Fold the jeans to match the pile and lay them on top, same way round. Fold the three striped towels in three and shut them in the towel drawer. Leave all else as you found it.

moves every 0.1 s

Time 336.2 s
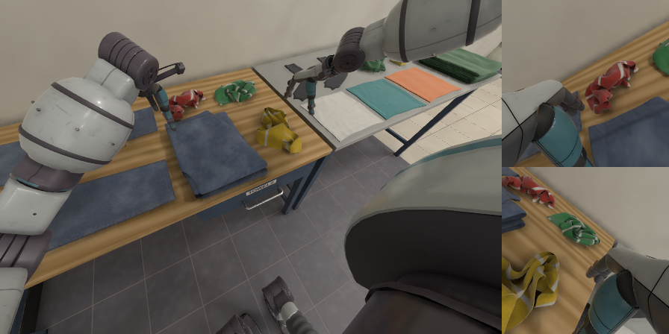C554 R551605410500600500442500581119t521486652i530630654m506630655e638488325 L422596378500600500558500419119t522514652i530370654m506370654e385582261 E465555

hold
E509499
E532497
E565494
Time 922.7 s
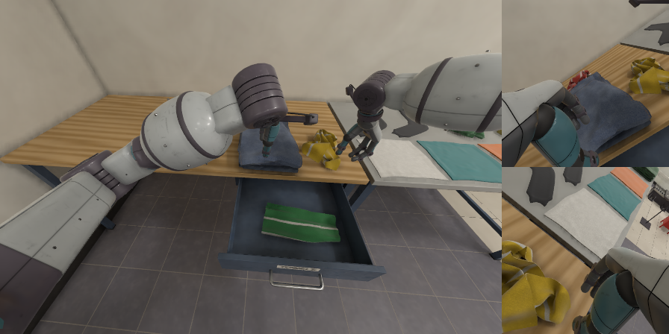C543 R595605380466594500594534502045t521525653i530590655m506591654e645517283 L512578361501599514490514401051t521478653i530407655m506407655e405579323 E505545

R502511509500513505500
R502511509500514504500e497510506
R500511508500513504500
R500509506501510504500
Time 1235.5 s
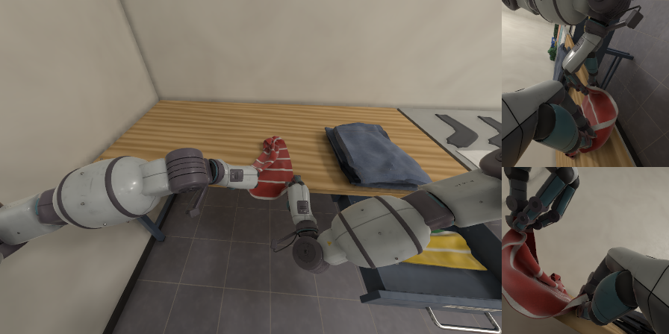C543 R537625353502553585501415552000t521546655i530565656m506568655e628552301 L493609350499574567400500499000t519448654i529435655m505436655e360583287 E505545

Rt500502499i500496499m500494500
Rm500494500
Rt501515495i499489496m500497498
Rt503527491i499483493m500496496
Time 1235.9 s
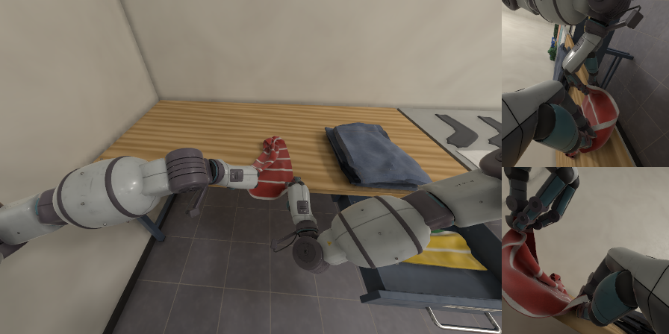C543 R537625353502553585501415552000t521547654i530564655m506561654e628552301 L493609350499574567400500499000t519448654i529435655m505436655e360583287 E505545

Rt504537486i498477490m501494495
Rt505534486
R501501499
hold
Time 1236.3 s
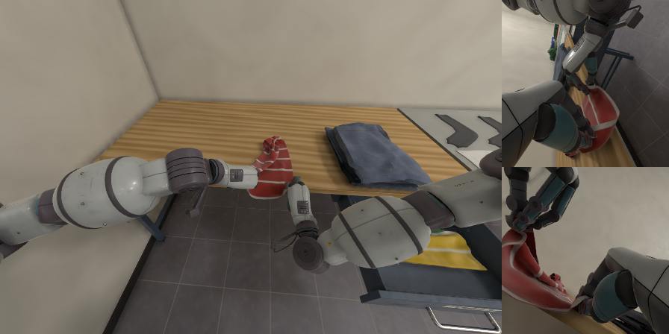C543 R538625353502553585501415553000t519552653i532564655m507561653e628552301 L493609350499574567400500499000t519448654i529435655m505436655e360583287 E505545

R500501499
R500501499
hold
R501501499
hold
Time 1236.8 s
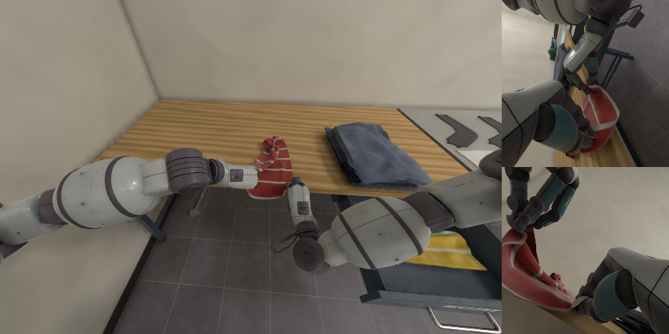C543 R538625352502552585501415552000t519552653i532564655m507562653e628552301 L493609350499574567400500499000t519448654i529435655m505436655e360583287 E505545

R500501499e498499502
R500501499e497498503
Re499499501
R500501499
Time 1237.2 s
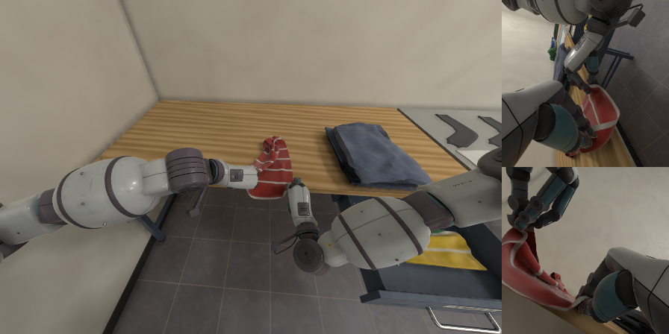C543 R538626352502552585501415552000t519552653i532564655m507562653e627552302 L493608350499574567400500499000t519448654i529435655m505436655e360583287 E505545

hold
R500501499
R500500499
R500501499
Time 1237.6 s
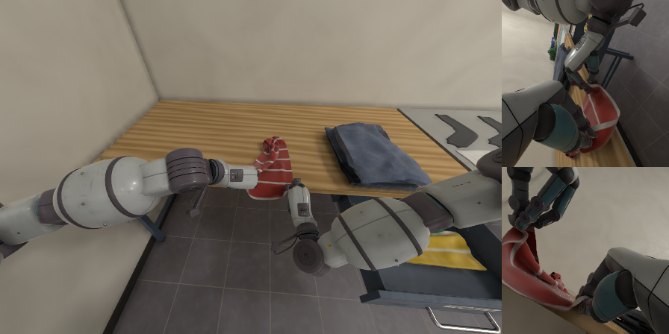C543 R538626352502552585501415552000t519552653i532564655m507562653e627552301 L493609350499574567400500499000t519448654i529435655m505436655e360583287 E505545

R501501499
R501501499
hold
hold
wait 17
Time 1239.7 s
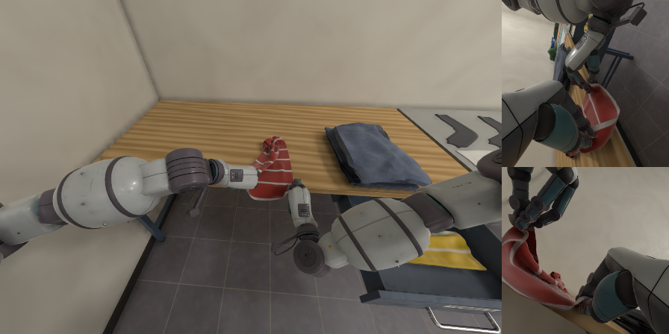C543 R538626351502552585501415552000t519552653i532563655m507562653e628553301 L493609350499574567400500499000t519448654i529435655m505436655e360583287 E505545

R500500500499500500500
R500499500 L500500500499500499500
R500498500 L500499501
R500497501499501500500 L499499502499499499500
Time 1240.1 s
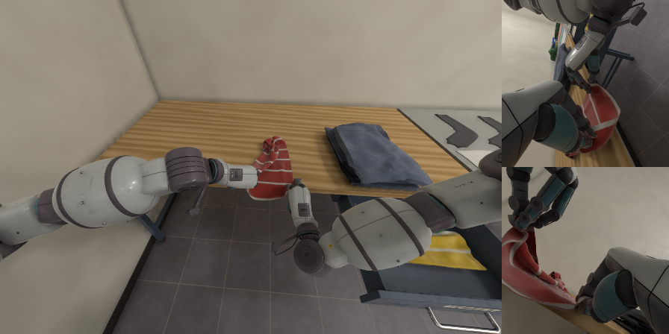C543 R538626351502553585501415553000t519552653i532563655m507562653e628552301 L493609350500575566400501499000t519448654i529435655m505436655e359583287 E505545

R501497502498501500500 L500498502499498498500
R501496502498500500500 L500498501499498498500
R501496502 L500499501498498498500
R501496502498500500500 L499499502
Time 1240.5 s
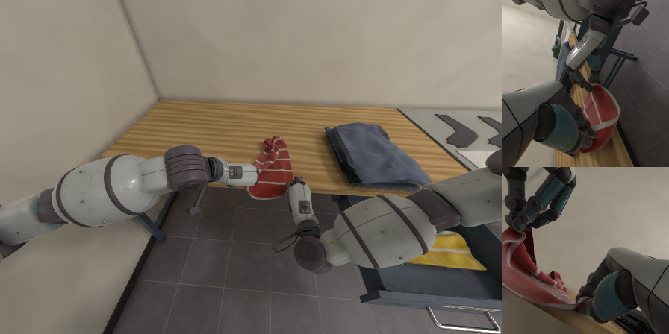C543 R538624352502555583502417555000t519553653i532563655m507562653e629550301 L493608351500576565400504496000t519448654i529435655m505436655e359583287 E505545

R501496502 L499499502499499499500
R500495502498500500500 L499498502499498498500
R500496502 L500498502498498498500
R500496502498500500500 L500498502498499498500
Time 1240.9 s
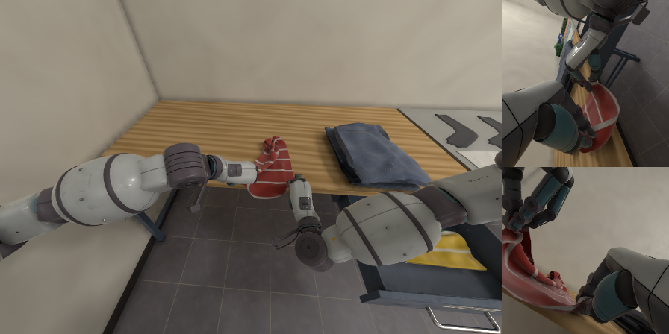C543 R539623353503558582502418558000t519553653i532563655m507562653e630548300 L493607352501578563400506493000t519448654i529435655m505436655e359583286 E505545

R501496502 L500498502498499498500
R501495502499500500500 L499499502499498498500
R501495502498500500500 L499499502499498498500
R501496502 L499498501498498499500
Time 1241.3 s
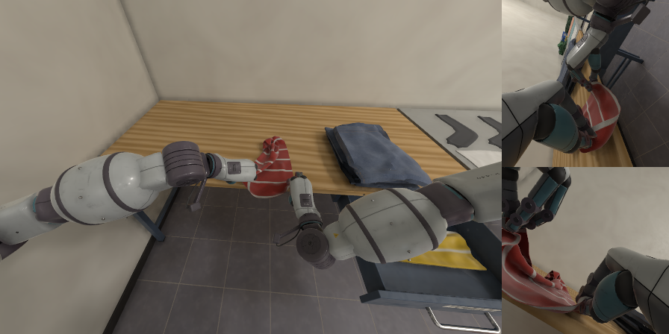C543 R539621354503560580502420560000t519553653i532563655m507562653e631546299 L493607352501579561401509491000t519448654i529435655m505436655e359583286 E505545

R500496502498500500500 L499498502498498499500
R500497501 L500498502499499498500
R501496502498500500500 L500498502499499498500
R501496502 L499498502498498498500
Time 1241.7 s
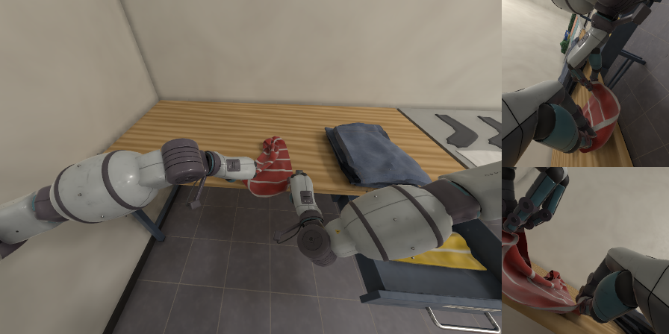C543 R539619355503562579502421562000t519553653i532563655m507562653e632544299 L493606353502580559401511489000t519448654i529435655m505436655e359583286 E505545

R500495502498500500500 L499498502498498498500
R500496501 L500498502499498498500
R501496501498501500500 L500498501499499498500
R501496502 L500499501498499498500
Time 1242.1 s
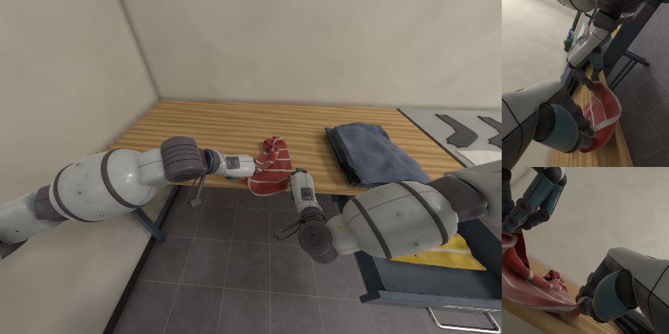C543 R539618355503564577502423564000t519553653i532563655m507562653e633542298 L492605354503582557402513486000t519448654i529435655m505436655e359583286 E505545

R501496502499500500500 L499498502498498499500
R501496502498500500500 L499498502499498499500
R501496502 L500498502499498498500
R500495502498500501500 L500498501
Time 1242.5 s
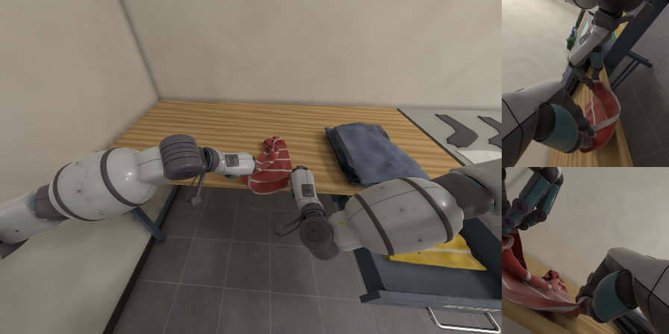C543 R540616356503565576502424565000t519553653i532563655m507562653e634540297 L492605354504583556403515483000t519448654i529435655m505436655e359583286 E505545

R500496501 L500498502498499498500
R501496501498500500500e500492500 L499497502498498498500
R501496501 L499498502499498498500
R500495502498500500500 L499498501499499498500
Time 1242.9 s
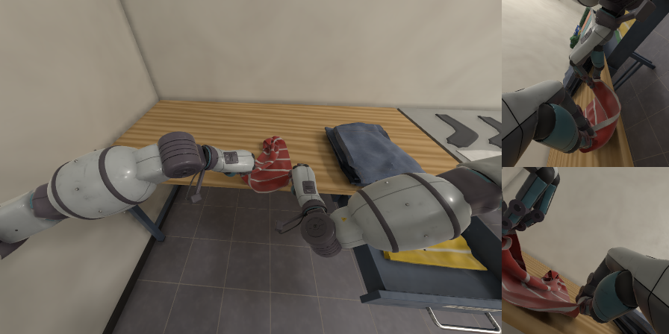C543 R540614356503567574502426567000t519553653i532563655m507562653e635536297 L492603355505584554403518481000t519448654i529436655m505436655e359583286 E505545

R500496501 L500498501498499498500
R501496501498500500500 L500498502498498498500
R501496502 L500498502
R501496502498500500500 L499498502499498499500t506467486
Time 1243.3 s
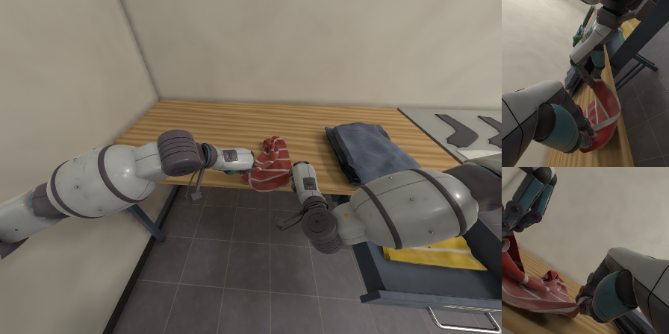C543 R540613357503569572502428569000t519553653i532563655m507562653e635534296 L492602355506585552404519479000t519448654i529436655m505436655e359583286 E505545

R500496501 L499498502498498498500
R500496501498500500500 L500498502498498498500
R501496501 L500498501499499498500
R501496501498501500500 L500498501499499498500
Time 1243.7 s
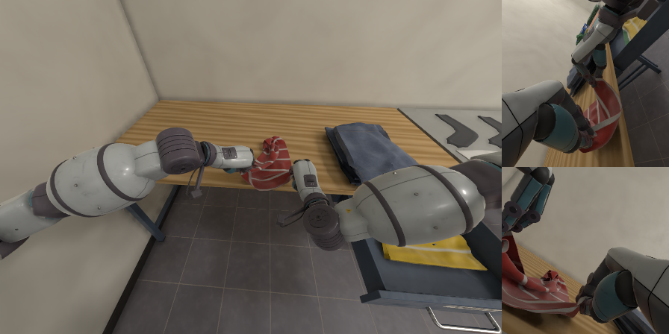C543 R540611357503571571503429571000t519553653i532563655m507562653e636532295 L492602356507586550405522476000t519448654i529436655m505436655e359583286 E505545

R500496501 L499498501498498498500
R500496501499500500500 L499498502
R501496501498500500500 L500498502498498498500
R501496501 L500498501
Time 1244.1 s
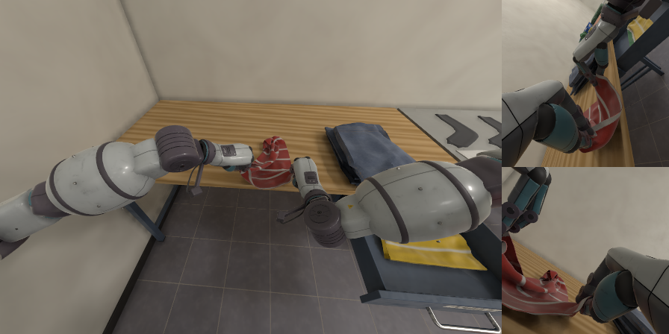C543 R541609358503573569503431572000t519553653i532563655m507562653e637531294 L492601357508587548407523473000t519448654i529436655m505436655e359583285 E505545

R501496501498500500500 L500498501499499498500
R500496501 L499498501499498498500
R500495501498500500500 L499498501498498498500
R501496501 L500498501
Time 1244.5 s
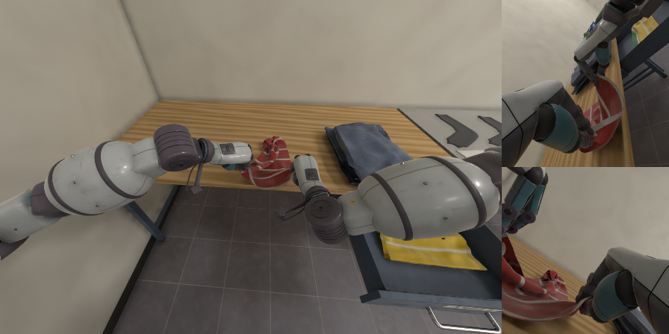C543 R541608358503574567503433574000t519553653i532563655m507562653e638529293 L491600357509588547408525471000t519448654i529436655m505436655e358583285 E505545

R501496501498500500500 L500497502499499499500
R501497501 L500498502498498498500
R501496501499500500500 L500498502498498498500
R500496500499500500500 L500498501498498498500
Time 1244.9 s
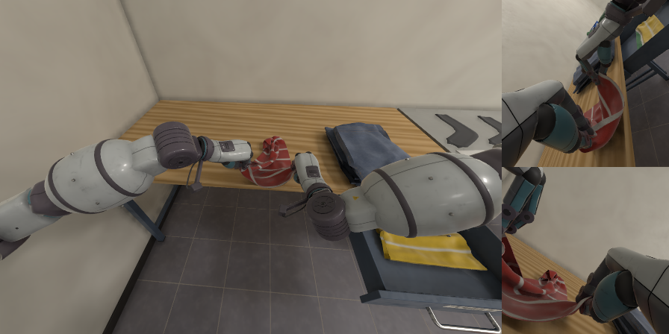C543 R541606358503575566503434575000t519553653i532563655m507562653e639527292 L491599358510589545409527468000t519448654i529436655m505436655e359583285 E505545

R500495500498501500500 L499497501
R501496501 L499498501499499498500
R501496501498500500500 L499498502498498498500
R501497500 L500498502498498498500
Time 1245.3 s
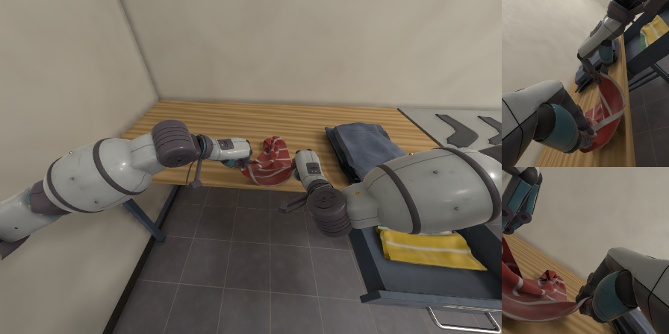C543 R541604359504577564503436577000t519553653i532563655m507562653e639525292 L491598358512590542411528465000t519448654i529436655m505436655e359583285 E505545

R501497500499500501500 L500497502499498498500
R500498500
hold
hold
hold
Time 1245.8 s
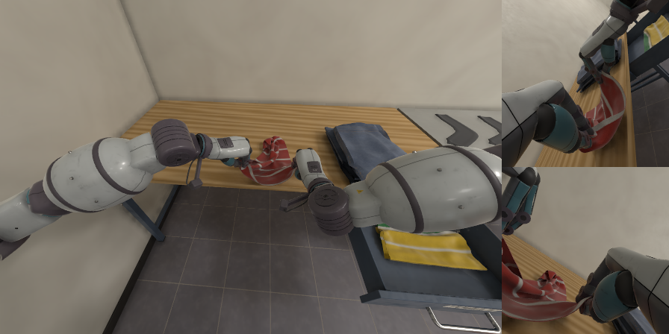C543 R541604358503578563504437577000t519553653i532563655m507562653e640524291 L491597358513590542411529464000t519448654i529436655m505436655e359583285 E505545

R500498501499500500500 L500499500499500500500
R501497501 L500498501498499499500
R501496501498500500500 L500498502498498498500
R501497500 L500498501498498498500
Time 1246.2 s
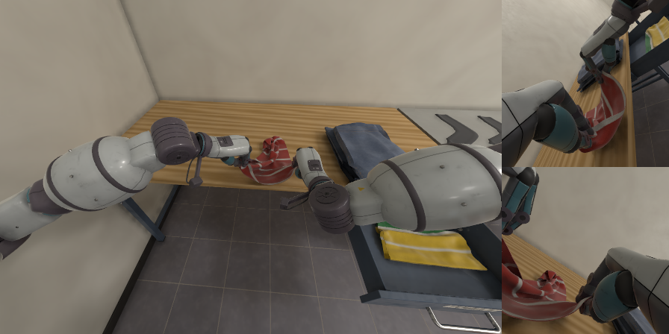C543 R542603359503579562504438578000t519553653i532563655m507562653e640523290 L491597359513590541412530462000t519448654i529436655m505436655e359583285 E505545

R500496500498501500500 L500498501499499498500
R500496500 L500498501499499498500
R500496501499500500500 L499498502498498498500
R501496501499500500500 L499497502
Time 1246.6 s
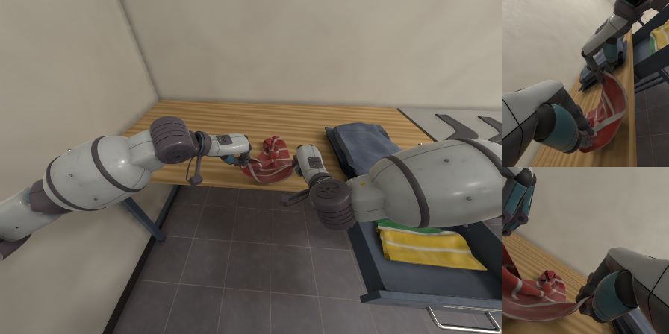C543 R542601359503580560504440580000t519553653i532563655m507562653e640521290 L491596359515591539414531460000t519448654i529436655m505436655e359584285 E505545

R501496501498500500500 L500497502499498499500
R501496501 L500497501499498498500
R501497501498500500500 L499498501498498498500
R501497500 L499498501498499498500
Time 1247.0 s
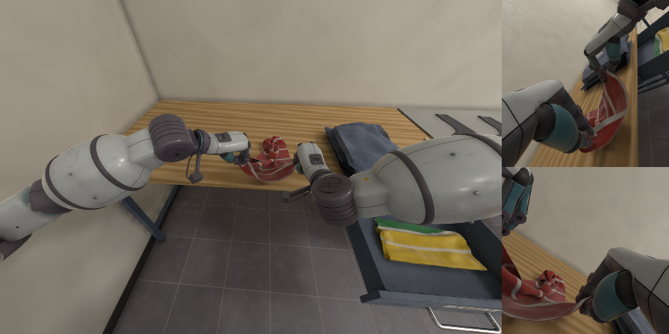C543 R542600359503581558504442581000t519553653i532563655m507562653e641519289 L491595360516591537416532457000t519448654i529436655m505436655e359584285 E505545

R501496501499500500500 L500497502499499498500
R501497501499500500500 L500497502499498498500
R501497501498501500500 L500498501498498498500
R501496500 L500498501
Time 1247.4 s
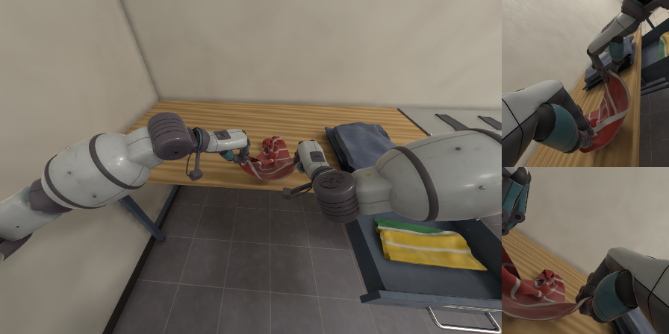C543 R542599359503582557505443582000t519553653i532563655m507562653e641518288 L491594360518592535418534454000t519448654i529436655m505436655e359584285 E505545

R500496500498500500500 L499497502499499499500
R500497501 L499497502498498498500
R501496501499500500500 L500497501498498498500
R501496501499500500500 L500498501498498498500
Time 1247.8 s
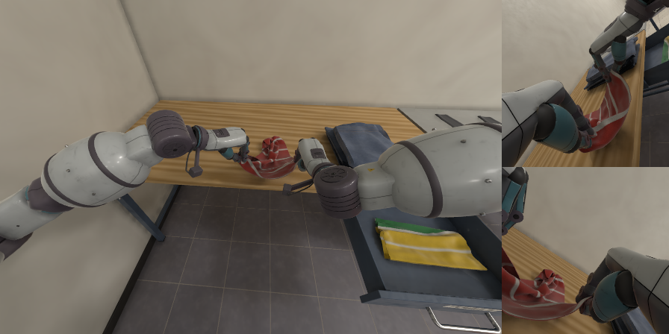C543 R543597360503583555505445583000t519553653i532563655m507562653e642516287 L491593361519592534419535452000t519448654i529436655m505436655e359584285 E505545

R500496500498500500500 L500497502499498498500
R500496501 L499498502499498498500
R500496501498500500500 L499498501498499498500
R501497501 L499498501498499498500
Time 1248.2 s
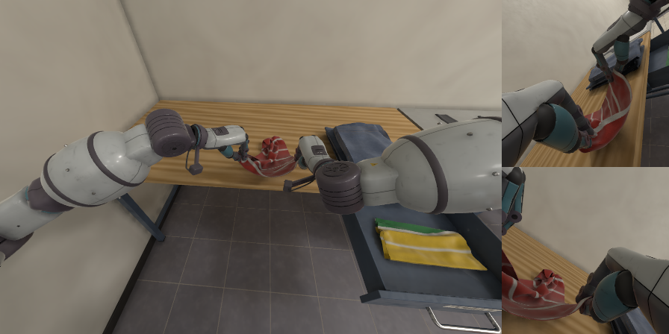C543 R543596360503585553505447584000t519553653i532563655m507562653e642514286 L491592361521592532422536449000t519448654i529436655m505436655e359584285 E505545

R501496500499501500500 L500497502499498499500
R501497500498501500500 L500497501499498499500
R500496501 L500496501498498498500
R501496501499500500500 L499497501e498496500
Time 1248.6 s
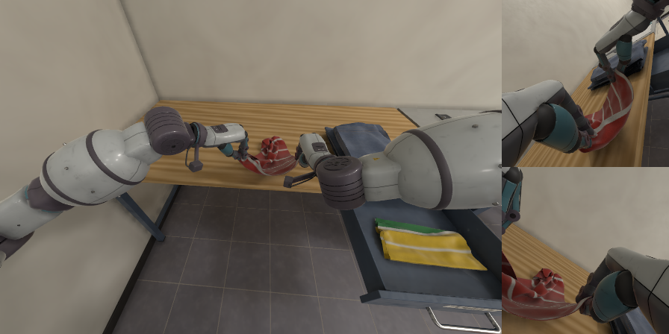C543 R543594360504586551506449586000t519553653i532563655m507562653e642513286 L491591362523592531423536447000t519448654i529436655m505436655e359584285 E505545

R501496500499500500500 L500498501499499498500
R501497500498500500500 L500497501499498498500
R500497500 L500497501498498498500
R500496501498500500500 L499497502498499498500
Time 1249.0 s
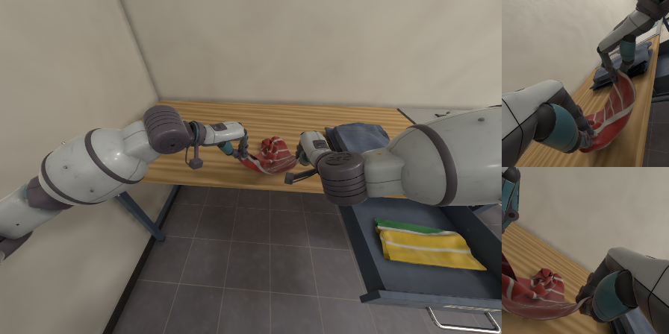C543 R543593360504587549506451587000t519553653i532563655m507562653e643511285 L491590362525592529426537444000t519448654i529436655m505436655e359584285 E505545

R500496501 L499497502498499498500
R501496501 L500497501499498498500
R501496500499500500500 L500497500499498499500
R501496500498501500500 L500498500498498499500
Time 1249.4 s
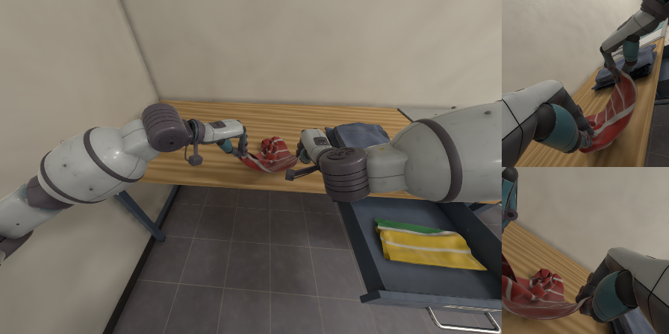C543 R544591360503588548505452588000t519553653i532563655m507562653e643510284 L491589363526592527428538442000t519448654i529436655m505436655e359584285 E505545

R500496500498501500500 L500497501498499498500
R500496501498500500500 L500497501498499498500
R500496501 L499497501499498498500
R501496500499500500500 L500497501499498498500
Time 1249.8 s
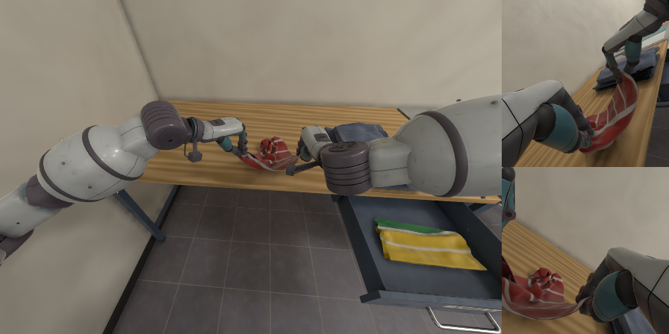C543 R544590360504589545506454589000t519553653i532563655m507562653e643508283 L491587363528592526431538439000t519448654i529436655m505436655e359584285 E505545

R501496500498500500500 L500497501499498498500
R500496500 L500496501498498498500
R500496500499500501500 L499497501
R500496500498500501500 L499497501498499499500
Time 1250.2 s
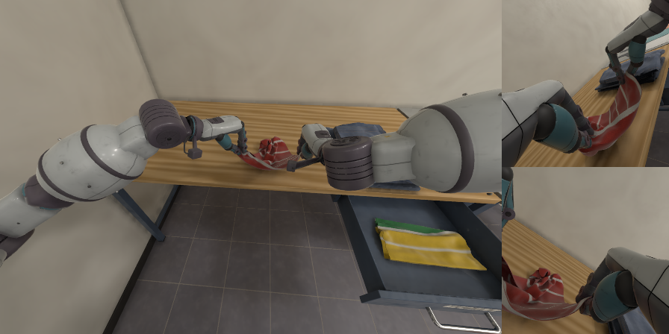C543 R544588360503590544506456590000t519553653i532563655m507562653e643506282 L491586363530592524433539437000t519448654i529436655m505436655e359584285 E505545

R501496501498501500500 L500497501498498498500
R500496501 L500497500
R500496500499500500500 L500497500499499498500
R500496500498500500500 L499496501498498498500
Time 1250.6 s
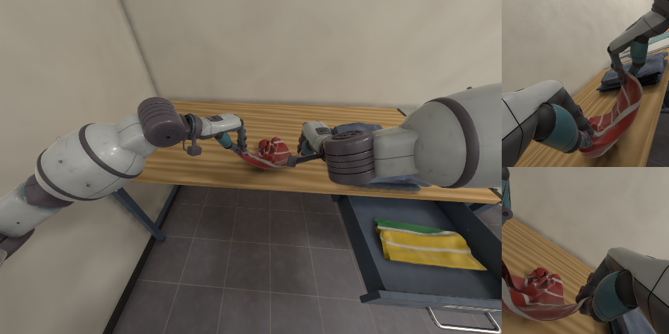C543 R544587361503591542507458590000t519553653i532563655m507562653e643505282 L490585363532592523435539435000t519448654i529436655m505436655e359584286 E505545

R501495500 L500497501498498498500
R500496500498500500500 L500497501498498498500
R500496501 L500497500
R500495501499500500500 L499496500499499499500
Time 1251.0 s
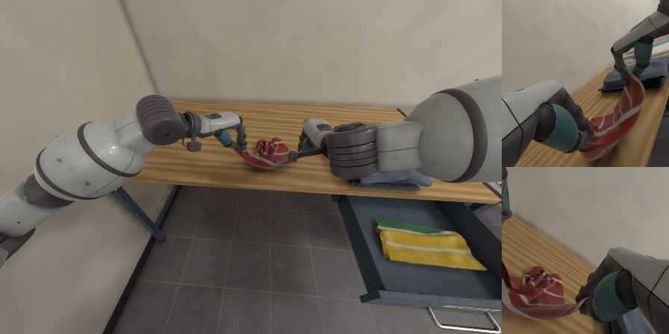C543 R544585361503592539507460592000t519553653i532563655m507562653e643503281 L490583364534592521438539432000t519448654i529436655m505436655e360584286 E505545

R500495500499500500500 L500496500499498498500
R500495500498500500500 L500496501498498498500
R500496500 L500497500498499498500
R501496501499501500500 L500497500499499498500
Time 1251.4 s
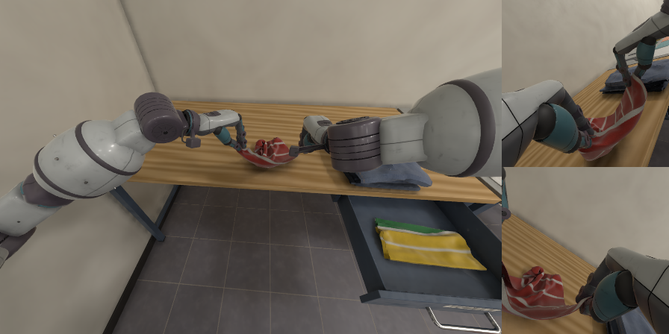C543 R544583361503592538507462592000t519553653i532563655m507562653e643501280 L490582364536591520440539430000t519448654i529436655m505436655e360585286 E505545

R501497500499501500500 L500498500499499499500
R500498500
hold
hold
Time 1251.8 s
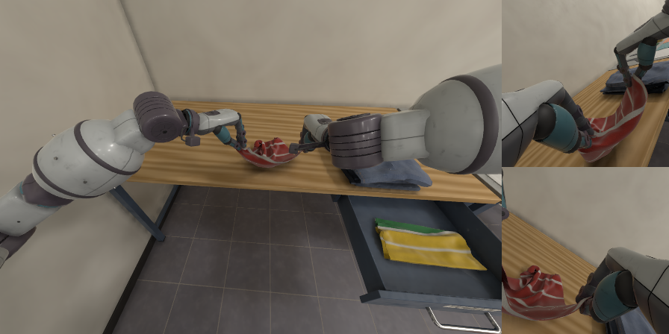C543 R544582361503593537508463593000t519553653i532563655m507562653e643501280 L490581364537591519441539429000t519448654i529436655m505436655e360585286 E505545

R500499500 L500499500500499499500
R500496500499500500500 L499497500499498498500
R500495500 L499496500498498498500
R500495500499500500500 L500496500
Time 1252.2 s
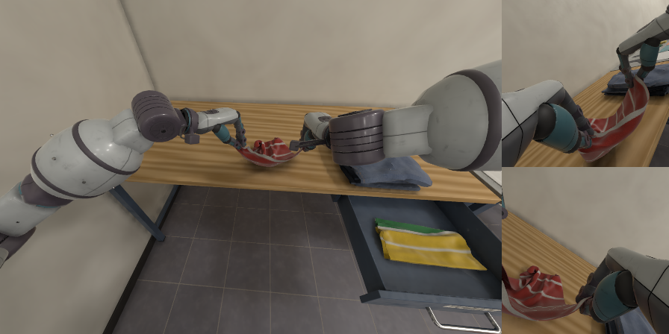C543 R544581361503593536507464593000t519553653i532563655m507562653e643500279 L490580364538590519444539427000t519448654i529436655m505436655e360585286 E505545

R500496500499500500500 L500496500499499499500
R501495500498500500500 L500496500498498498500
R500495500 L500496500498498498500
R500494500 L500496500498498498500
